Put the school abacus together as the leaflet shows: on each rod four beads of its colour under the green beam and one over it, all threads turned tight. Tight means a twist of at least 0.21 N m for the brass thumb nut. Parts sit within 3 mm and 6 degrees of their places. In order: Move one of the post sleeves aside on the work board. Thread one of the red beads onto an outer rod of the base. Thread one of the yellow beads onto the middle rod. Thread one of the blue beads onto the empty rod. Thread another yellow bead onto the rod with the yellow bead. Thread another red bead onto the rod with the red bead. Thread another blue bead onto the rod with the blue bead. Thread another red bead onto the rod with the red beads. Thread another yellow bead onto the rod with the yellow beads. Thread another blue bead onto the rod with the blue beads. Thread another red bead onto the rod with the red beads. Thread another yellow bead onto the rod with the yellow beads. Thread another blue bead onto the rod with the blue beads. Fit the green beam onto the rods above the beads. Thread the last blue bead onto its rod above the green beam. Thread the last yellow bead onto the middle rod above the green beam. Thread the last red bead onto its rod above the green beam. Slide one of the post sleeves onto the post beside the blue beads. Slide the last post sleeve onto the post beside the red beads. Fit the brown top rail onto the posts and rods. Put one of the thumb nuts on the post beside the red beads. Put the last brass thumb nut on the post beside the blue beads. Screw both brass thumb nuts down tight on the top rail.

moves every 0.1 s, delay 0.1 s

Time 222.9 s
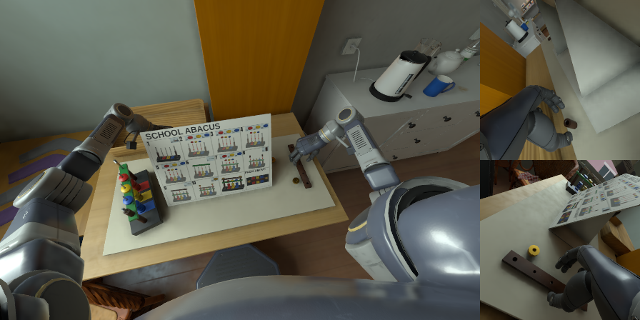C558 R571659352499600499402499481046t515517625i523577626m506578625r490540566l479539560e602607285 L433656363500600500403500476045t515483625i524423626m507423625r490460566l478461560e407590285 E489557

hold
hold
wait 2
R499499499
R498498498
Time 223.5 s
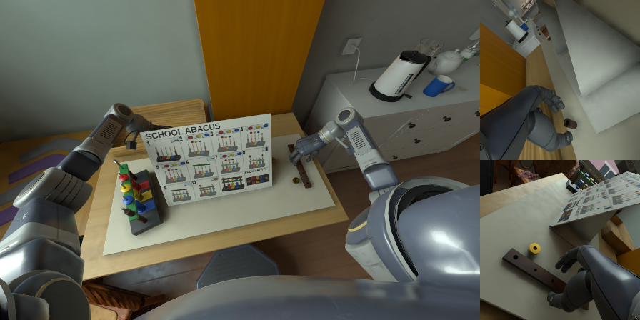C558 R572660352500600500402500481046t515517625i523577626m506578625r490540566l479539560e602607285 L433656363500600500403500476045t515483625i524423626m507423625r490460566l478461560e407590286 E489557

hold
R499499499
hold
hold
L500509498t500494500i500505500m500504501
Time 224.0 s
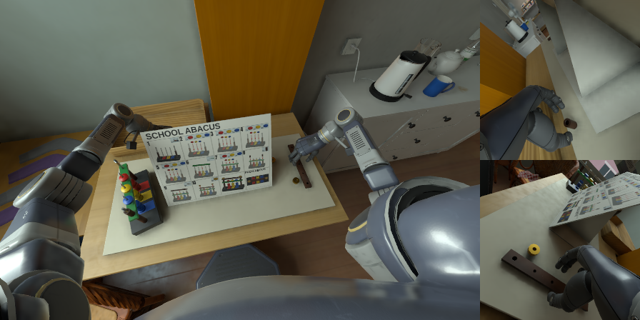C557 R571660352500600500402500481046t515517625i523577626m506578625r490540566l479539560e602607285 L433656364500600500403500476045t515483625i524423626m507423625r490460566l478461560e407590286 E489557

L500517498
L500517499i500506500m500505500
L499512499500500500500t500495500i500506500m500506500
Lt500495500i500506500m500506500
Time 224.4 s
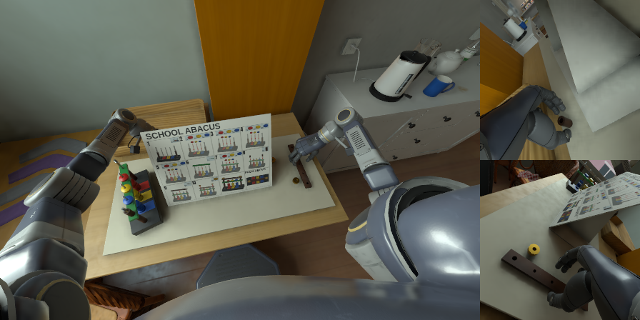C558 R571660352500600500402500481046t515517625i523577626m506578625r490540566l479539560e602607285 L433662363500600500403500476034t515477625i524429626m506428626r490460566l478461560e410592287 E489557

L500501498t500495500i500506500m500506500
Lt500494500i500506500m500506500
Lt500494500i500506500m500506500
Lt500495500i500506500m500506500
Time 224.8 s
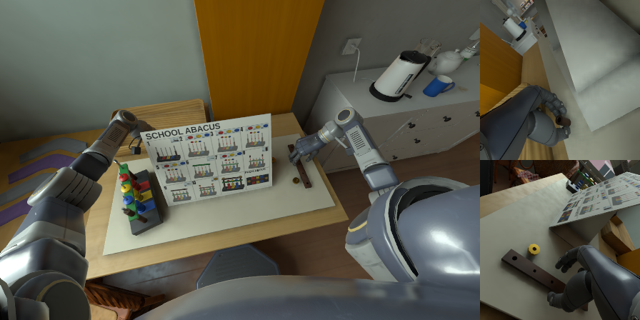C557 R571660352500600500402500481046t515517625i523577626m506578625r490540566l479539560e602607285 L433663363500600500403500477019t515471625i524437626m506436626r490460566l478461560e411592287 E489557

Lt500494500i500506500m500506500
Lt500494500i500506500m500506500
Lt500497499i500502499m500502499
Lt500491496i499504498m500503497r500500499l501499499
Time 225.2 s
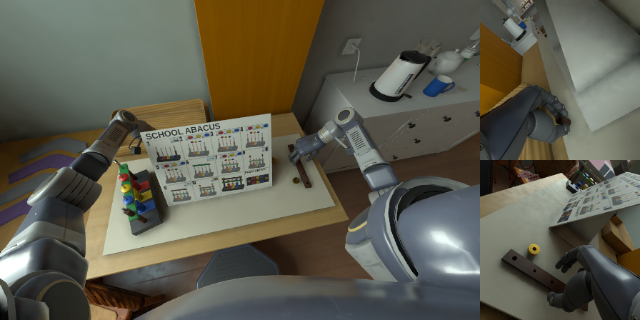C557 R571660352500600500402500481046t515517625i523577626m506578625r490540566l479539560e602607285 L433663363500600500403500477011t515468626i524442626m507441627r490460566l478461560e411592287 E489557

L499497499t501484494i498506497m499506496r500500497l501500497
L499485499t501482493i498508497m499508496l501500497
L498473498t502483495r500500497l501500497
L494467495500498500500t502484495r500500497l501500497
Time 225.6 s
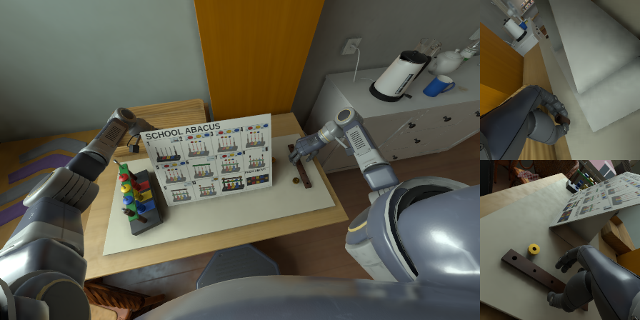C558 R571660352500600500402500481046t515517625i523577626m506578625r490540566l479539560e602607285 L433659363500600500403500477009t515465624i524442625m506441625r490460563l479461557e410591286 E489557

L489466492500496500500e480490488
L481463488500492499500r500500497l500500498e474489481
L473460484500489499500
L469459482500487500500r500499497l500500498
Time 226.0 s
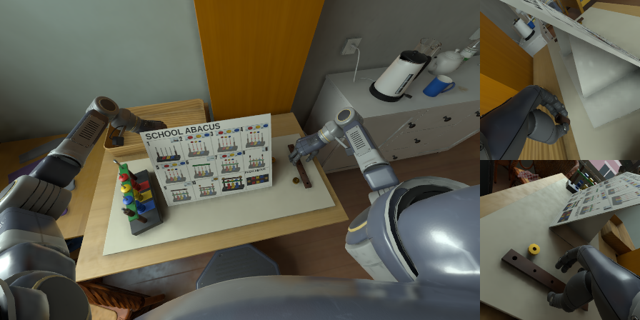C558 R571660352500600500402500481046t515517625i523577626m506578625r490540566l479539560e602607285 L428646361500600500405500470009t515466624i524442625m506441625r490460560l479461555e400587280 E489557

L469458481500486500500
L470459479500486500500e478487471
L469461478500485500500t501485495r500499498l500499499e480487471
L470464475499484500500e482488467
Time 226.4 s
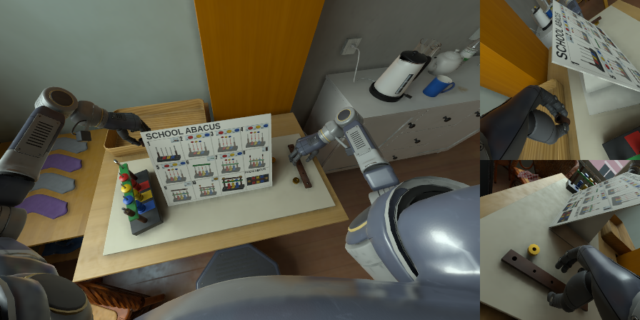C557 R571660352500600500402500481046t515517625i523577626m506578625r490540566l479539560e602607285 L413626352500600501414500449009t515466624i524442625m506441625r490459558l479461553e389583266 E489557

L471469471499483500500e485493464
L476483465500482499500r499498499l500499499e488499458
L482496463500483499500e493506455
L489506471500487500500
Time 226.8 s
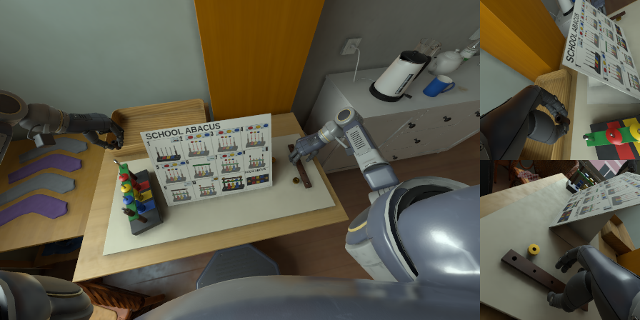C557 R571660352500600500402500481046t515517625i523577626m506578625r490540566l479539560e602607285 L402615338500600500431500428009t515466624i524442625m506441625r490458556l478459551e382580249 E489557

L494510482500492500500
L498508492499496500500
L500503497
hold
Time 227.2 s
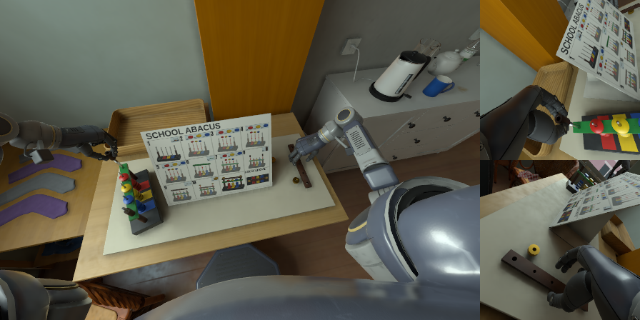C557 R571660352500600500402500481046t515517625i523577626m506578625r490540566l479539560e602607286 L399619332500600500439500420009t515466624i524442625m506441625r490457556l478459551e382584238 E489557

hold
hold
hold
L500502499
L501504498
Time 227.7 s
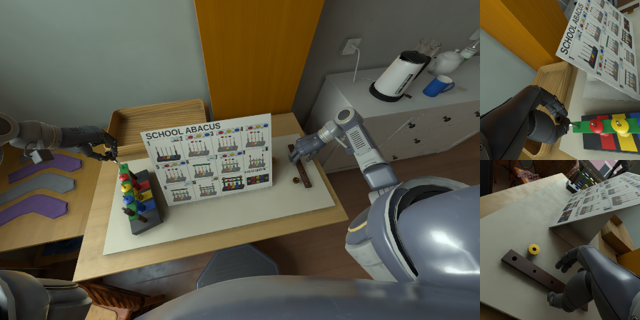C557 R571660352500600500402500481046t515517625i523577626m506578625r490540566l479539560e602607286 L399619332500600500439500421009t515466624i524442625m506441625r490457556l478459551e382584238 E489557

L501506498
L500506498501500500500
L500503499
hold
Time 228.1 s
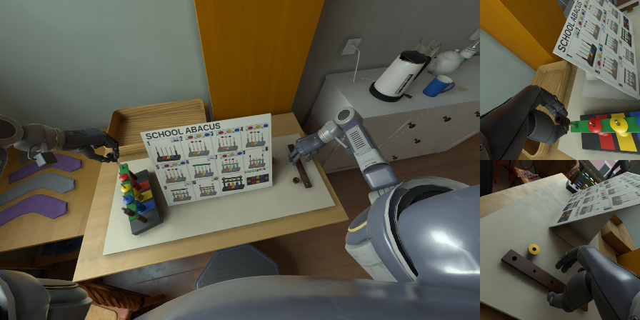C557 R571660352500600500402500481046t515517625i523577626m506578625r490540566l479539560e602607285 L399621331500600500439500421009t515466624i524442625m506441625r490457556l478459551e382586237 E489557

hold
L500512499
L500524499
L501528499e505511498
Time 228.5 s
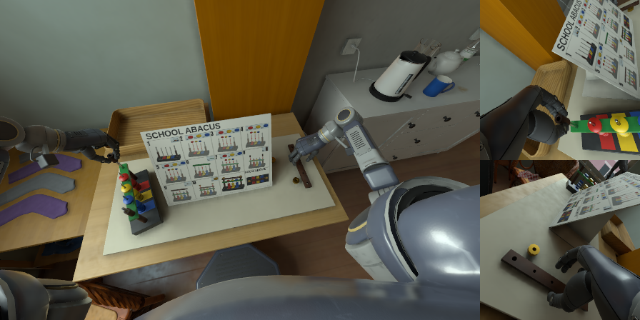C557 R571660352500600500402500481046t515517625i523577626m506578625r490540566l479539560e602607286 L399622331500600501439500421009t515466624i524442625m506441625r490457556l478459551e383587237 E489557

L501525499
L501515498
hold
hold
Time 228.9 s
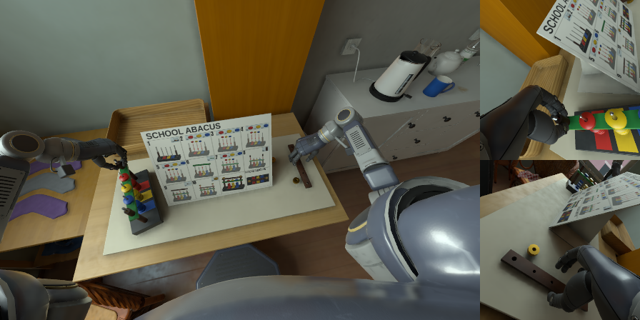C557 R571660352500600500402500481046t515517625i523577626m506578625r490540566l479539560e602607285 L399633331500600500439501421009t515466624i524442625m506441625r490457556l478459551e385591236 E489557

hold
R500507499t500505500i500494500m500495500e500498502 L501499499t500492498i499504499m500504499
R501514499 Lt501500500i500501500m500501500
R501513499t500506500i500494500m500495500 L501499499t500501500i500498500m500499500
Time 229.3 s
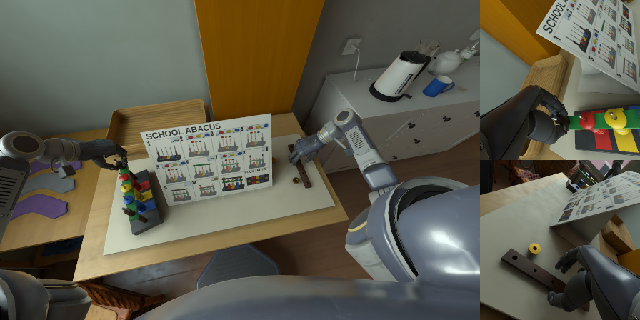C557 R571662352500600500402500481041t515519625i523574626m506575625r490540566l479539560e602607286 L399634331500600500439500421010t515466624i524442626m506441625r490457556l478459551e385592236 E489557

R500510499t500505500i500493500m500495500 L501496499t500502500i500497500m500497500
Rt500505500i500493500m500495500 L500484499t500503500i500496500m500496500
Rt500505500i500493500m500495500 L498471498t500507500i500491500m500492500r500501502l500500502
Rt500506500i500492500m500495500 L488466493t500515500i500484500m500485500r501503503l501502503
